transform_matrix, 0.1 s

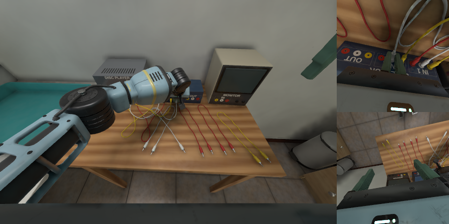R 398 -333 373, 0 0 -100, 0 100 0, 110. L 673 -45 46, 43 -1 -90, 4 100 1, 11. Base. Head 0 49. Camera 199 0 482, 66 0 -75, 0 -100 0
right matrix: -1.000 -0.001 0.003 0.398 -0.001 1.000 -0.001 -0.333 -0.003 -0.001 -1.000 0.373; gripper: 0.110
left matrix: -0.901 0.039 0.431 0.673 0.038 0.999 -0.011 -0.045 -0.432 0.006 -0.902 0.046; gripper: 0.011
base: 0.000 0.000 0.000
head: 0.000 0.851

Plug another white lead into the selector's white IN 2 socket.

right matrix: -1.000 -0.001 0.001 0.401 -0.001 1.000 0.000 -0.334 -0.001 0.000 -1.000 0.372
left matrix: -0.882 0.038 0.470 0.687 0.033 0.999 -0.019 -0.045 -0.471 -0.001 -0.882 0.045; gripper: 0.000
